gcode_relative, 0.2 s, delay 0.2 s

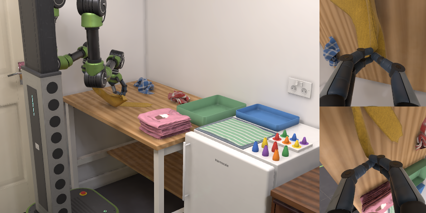R 383 -10 127, 42 -3 -91, 90 -7 42, 0, tips 0 -3 144, 12 0 144, -12 5 146. L 385 290 127, 41 -15 -90, -84 33 -43, 0, tips 0 5 144, 12 -7 146, -12 -5 146. Base. Camera -1068 -2205 956, 59 74 -33, 78 -62 0

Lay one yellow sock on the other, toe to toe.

T1 G91 G1 X31.1 Y3.1 Z10.5 A-0.1 B-2.3 C3.8 S0.0
T2 G91 G1 X6.2 Y0.8 Z10.9 A-0.6 B-2.6 C7.4 S0.3
